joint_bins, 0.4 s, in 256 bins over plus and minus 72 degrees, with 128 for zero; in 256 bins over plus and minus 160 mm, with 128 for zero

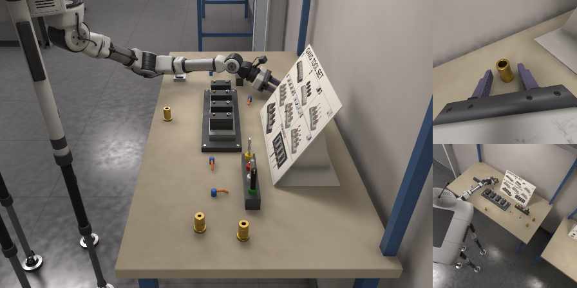R joints -27 53 69 77 130 33 1, 965 -236 886, 69 -59 -42, -65 -76 0, 54. Torso joints 676. Base. Camera 122 -1378 1610, 35 74 -57, 90 -44 0

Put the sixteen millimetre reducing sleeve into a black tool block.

129 128 128 125 127 126 129 33 128 128 128 128
